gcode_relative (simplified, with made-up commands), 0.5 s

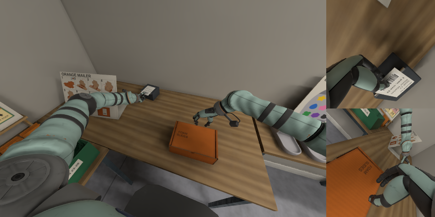R 485 -34 968, 0 0 -100, 0 100 0, 31, tips 13 17 104, 18 61 105, 3 61 105. L 701 409 893, 99 -13 0, 0 0 100, 0, tips 13 -31 105, 13 -48 106, 5 -36 62. Base. Camera 112 29 1425, 65 25 -72, 33 -94 -3

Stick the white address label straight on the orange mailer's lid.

T1 G91 G1 X0.5 Y-0.1 Z-0.1 A0.0 B0.0 C0.0 S31.0
T2 G91 G1 X-6.9 Y0.1 Z7.6 A0.0 B0.0 C0.0 S0.5
T2 M100 (thumb) 1.1 -8.0 -3.0
T2 M100 (index) 1.0 7.3 -2.9
T2 M100 (middle) 0.1 0.0 -2.2
